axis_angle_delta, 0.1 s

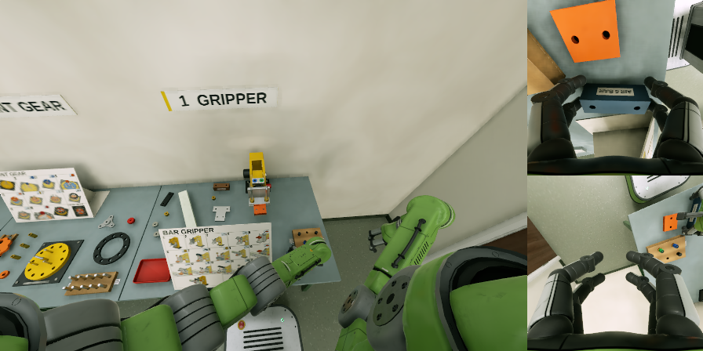R 300 -457 1020, 0 0 -100, 35 94 0, 32, tips 18 -24 147, 18 24 147, -18 24 147, -18 -24 146. L 332 -162 765, 8 25 -96, -95 31 0, 82, tips 18 49 147, 18 -49 146, -18 -55 146, -18 56 146. Base. Camera 110 -10 1681, 65 -6 -76, -9 -100 0

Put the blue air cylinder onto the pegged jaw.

right rotation: -1.00 0.10 -0.01 0.1; gripper: 3.2; thumb: 0.0 0.0 0.0; index: 0.0 0.0 0.0; middle: 0.0 0.0 0.0; ring: 0.0 0.0 0.0
left position: 0.0 0.0 0.2; rotation: -0.25 -0.96 -0.14 0.1; gripper: 8.2; thumb: 0.0 0.0 0.0; index: 0.0 0.0 0.0; middle: 0.0 1.7 0.1; ring: 0.0 -1.8 0.1
base: 0.0 0.0 0.0
